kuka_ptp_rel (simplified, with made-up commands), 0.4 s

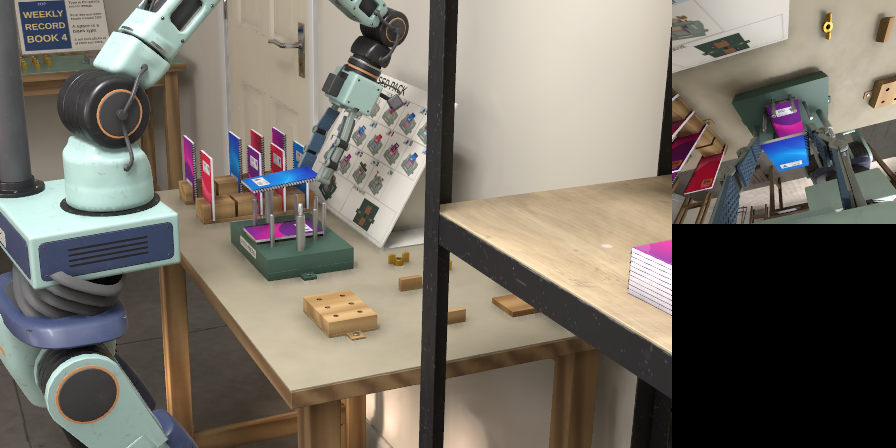R joints -8 40 3 86 7 80 15, 452 117 160, -46 7 -88, -13 -99 -1, 78. Torso joints 361. Camera -421 -1491 662, 47 82 -32, 87 -49 0

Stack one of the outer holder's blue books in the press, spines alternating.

PTP_REL {A1 0.84, A2 3.65, A3 -0.27, A4 -0.39, A5 -0.12, A6 -1.30, A7 -1.29}
GRIP(72.1)
